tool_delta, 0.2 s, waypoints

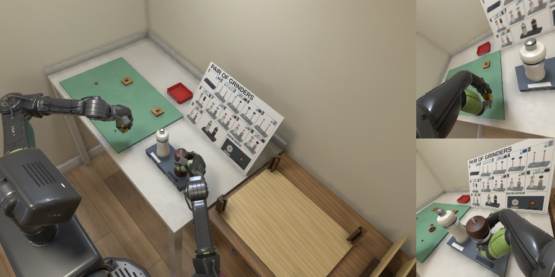R -26 1004 694, -60 61 51, 65 0 76, 41, tips 15 18 124, 24 73 125, 5 73 125, -10 43 56, -22 42 51. L -260 971 822, 1 100 -1, -40 0 -92, 11, tips 15 -33 124, 25 -59 125, 6 -60 125, -10 -43 56, -22 -42 51. Base. Camera 1113, 6 78 63, 100 -7 0

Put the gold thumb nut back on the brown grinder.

R500500500500500500485t503532491i498486497m500484495r500499500l501499501 L525502470499499482489t502484495i498510496m500506497r500500500l500500500 B500500500
